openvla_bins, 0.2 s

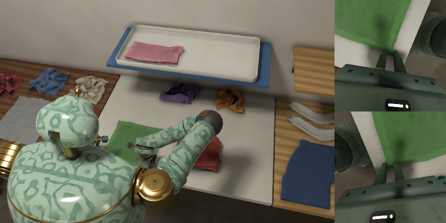R -93 243 1384, -3 52 86, 26 -82 50, 20. L -314 206 1431, 26 55 79, -19 83 -52, 20. Base. Camera 1217, -4 -67 -74

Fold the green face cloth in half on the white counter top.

129 132 123 115 129 126 46 125 132 123 118 120 138 46 128 128 128
